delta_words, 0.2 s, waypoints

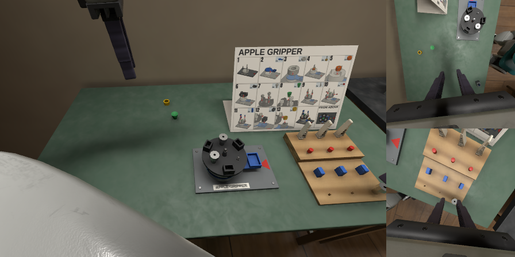R 516 406 192, -1 100 0, 94 1 34, 38. L -149 203 363, 0 100 0, 25 0 -97, 39. Base. Camera 511, 0 76 66, 100 0 0

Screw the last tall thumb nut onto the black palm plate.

R right 20 down 21 near 5 ccw 6 L right 0 B500500500
